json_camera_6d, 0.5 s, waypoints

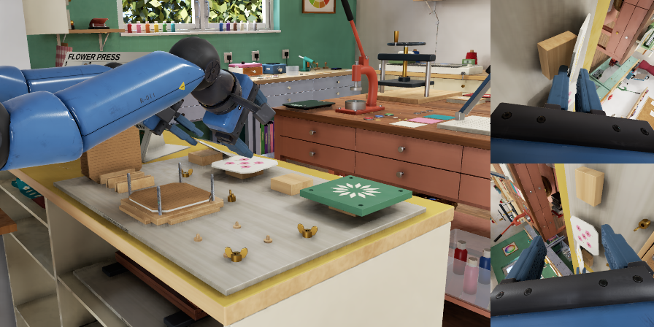R 15 -61 898, 39 36 85, -38 90 -21, 80. L -121 -64 1192, 75 55 36, 54 -83 14, 15. Base. Camera 1163, -2 -97 -25
{"right": {"position": [0.015, -0.061, 0.898], "rotation": [0.839, 0.237, -0.489, -0.376, 0.903, -0.207], "gripper": 0.080}, "left": {"position": [-0.121, -0.064, 1.192], "rotation": [-0.374, -0.092, 0.923, 0.541, -0.830, 0.137], "gripper": 0.015}, "base": [0.000, 0.000, 0.000]}

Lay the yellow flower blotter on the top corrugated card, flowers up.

{"right": {"position": [0.014, -0.061, 0.898], "rotation": [0.839, 0.237, -0.489, -0.376, 0.903, -0.207], "gripper": 0.080}, "left": {"position": [-0.115, -0.079, 1.192], "rotation": [-0.374, -0.092, 0.923, 0.541, -0.830, 0.137], "gripper": 0.000}, "base": [0.000, 0.000, 0.000]}
